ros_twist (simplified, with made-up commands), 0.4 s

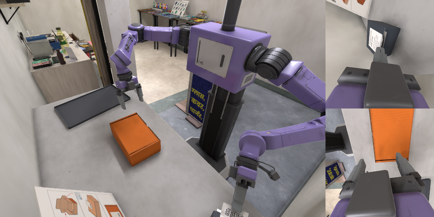R 514 -136 983, -1 26 -96, 100 4 0, 90. L 478 445 901, 72 37 -59, -52 -27 -81, 0. Base. Camera 789 464 1465, -48 -62 -63, -79 61 0

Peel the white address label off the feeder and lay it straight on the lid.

right_twist: {linear: {x: 0.067, y: -0.038, z: -0.003}, angular: {x: 0.11, y: -0.06, z: -0.07}}
right_gripper: {position: 0.056}
left_twist: {linear: {x: 0.003, y: -0.009, z: 0.063}, angular: {x: -0.01, y: 0.01, z: -0.01}}
left_gripper: {position: 0.000}
cmd_vel: {linear: {x: 0.000, y: 0.000}, angular: {z: 0.000}}
